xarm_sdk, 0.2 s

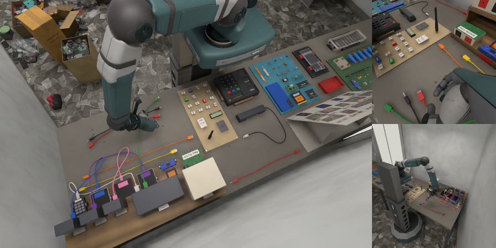R 125 -344 868, -69 21 -70, 70 46 -55, 10, tips 18 29 107, 17 65 108, 6 43 74. Base. Camera 520 -355 1690, -33 18 -93, 40 92 3
arm.set_servo_cartesian([124.7, -343.5, 867.7, -141.8, -27.4, 103.5])
arm.set_gripper_position(88)
arm.move_thumb(17.6, 29.2, 106.6)
arm.move_index(17.5, 64.9, 107.7)
arm.move_middle(6.4, 43.4, 74.3)
base.move(0.0, 0.0, 0.0)

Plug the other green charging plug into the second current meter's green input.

arm.set_servo_cartesian([109.6, -335.0, 860.4, -147.0, -32.5, 112.1])
arm.set_gripper_position(91)
arm.move_thumb(17.5, 29.2, 105.9)
arm.move_index(17.4, 65.4, 108.2)
arm.move_middle(6.4, 43.5, 74.5)
